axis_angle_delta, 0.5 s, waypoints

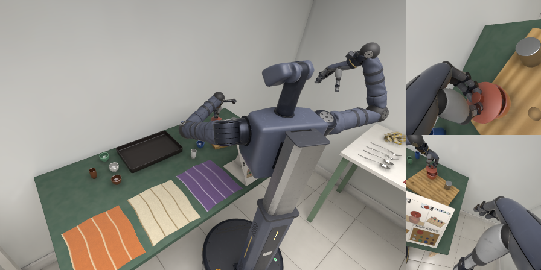R 260 -362 1322, -6 13 -99, 97 25 -3, 96, tips 15 -12 123, 21 106 124, 4 106 125, -13 107 122, -28 104 102. L 636 70 937, 0 1 -100, -97 22 0, 8, tips 15 -33 124, 24 -59 125, 6 -53 125, -10 -43 56, -22 -41 51. Base. Camera -630 534 1760, 77 -23 -59, -24 -97 7

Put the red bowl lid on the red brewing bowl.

right position: -0.1 0.1 0.0; thumb: 0.0 0.0 0.0; index: 0.0 0.0 0.0
left position: 0.2 -0.3 -2.1; rotation: -0.51 -0.47 -0.72 0.7; gripper: 0.0; thumb: 0.1 -1.2 -0.4; index: -0.2 0.9 -0.3; middle: 0.0 0.2 -0.1; ring: 0.0 0.0 0.0; little: 0.0 0.0 0.0
base: 0.0 0.0 0.0
